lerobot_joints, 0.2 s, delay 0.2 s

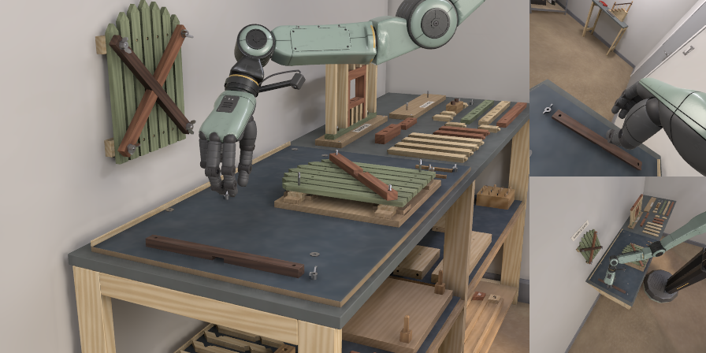R joints -36 43 47 31 -69 -58, 590 499 175, 0 -1 -100, 3 100 -1, 36, tips 20 29 149, 31 83 150, 8 83 150, -13 48 80. Torso joints 836. Base. Camera -33 1626 580, 43 -86 -29, -90 -44 -2
{"j1.pos": -35.6, "j2.pos": 43.3, "j3.pos": 47.0, "j4.pos": 30.6, "j5.pos": -69.1, "j6.pos": -58.4, "grip.pos": 31, "thumb_x.pos": 19.7, "thumb_y.pos": 28.6, "thumb_z.pos": 148.7, "index_x.pos": 30.7, "index_y.pos": 83.4, "index_z.pos": 149.8, "middle_x.pos": 8.4, "middle_y.pos": 83.5, "middle_z.pos": 149.9, "ring_x.pos": -13.3, "ring_y.pos": 48.1, "ring_z.pos": 79.7, "t1.pos": 836.3, "forward.pos": 0.0, "left.pos": 0.0, "turn_left.pos": 0.0}

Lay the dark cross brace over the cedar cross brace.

{"j1.pos": -35.5, "j2.pos": 43.1, "j3.pos": 47.2, "j4.pos": 30.8, "j5.pos": -68.9, "j6.pos": -58.5, "grip.pos": 31, "thumb_x.pos": 19.5, "thumb_y.pos": 28.2, "thumb_z.pos": 148.5, "index_x.pos": 30.7, "index_y.pos": 82.9, "index_z.pos": 149.8, "middle_x.pos": 8.5, "middle_y.pos": 83.7, "middle_z.pos": 149.8, "ring_x.pos": -13.3, "ring_y.pos": 48.1, "ring_z.pos": 79.8, "t1.pos": 831.5, "forward.pos": 0.0, "left.pos": 0.0, "turn_left.pos": 0.0}
